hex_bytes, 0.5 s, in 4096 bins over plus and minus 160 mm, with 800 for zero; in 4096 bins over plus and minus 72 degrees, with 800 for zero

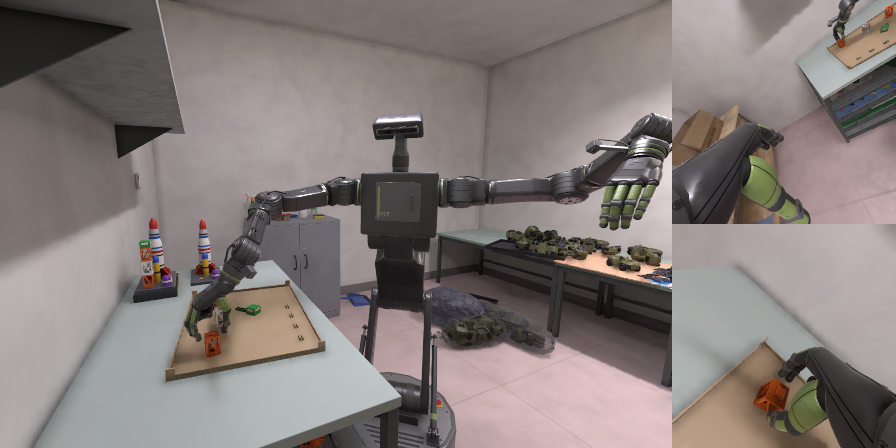R -326 395 745, 1 100 -1, -86 0 -50, 48, tips 15 15 125, 24 78 126, 6 79 126, -10 40 66, -22 39 59. L 609 95 655, -1 100 0, 84 1 55, 96, tips 15 12 123, 21 -106 124, 4 -106 125, -13 -107 122, -28 -104 102. Base. Camera 459, 0 15 99, 100 0 0

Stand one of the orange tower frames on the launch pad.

8027FA8107F57F98007F1800800800800800800800800800800800800800800800800800800800800800000800800800800800800800800800800800800800800800800800800
